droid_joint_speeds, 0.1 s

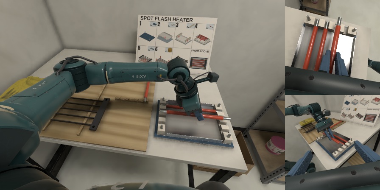R joints 17 33 17 109 -78 93 -47, 436 -244 196, 29 91 -31, 95 -30 0, 110. L joints 73 28 -81 97 -100 61 -8, 488 -14 67, 15 -51 -85, -96 -28 0, 13. Torso joints 337. Base. Camera 104 35 470, 66 31 -68, 43 -90 0

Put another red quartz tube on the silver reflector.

[0.00, 0.00, 0.00, 0.00, 0.00, 0.00, 0.00, 0.00, -0.01, -0.01, -0.01, 0.00, -0.02, -0.01, 0.01, 0.92, 0.000, 0.000, 0.000, 0.00]
